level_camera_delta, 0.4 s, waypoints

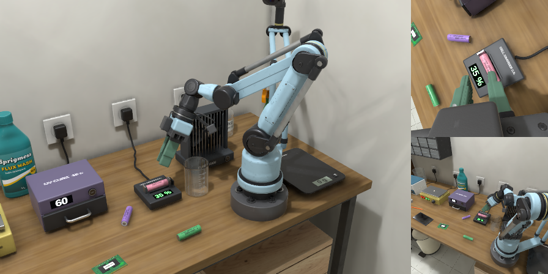R -121 619 1034, -42 85 -33, -27 23 93, 26. Camera 738, 0 47 88, 100 1 0

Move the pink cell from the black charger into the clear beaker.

R498543508524467512500
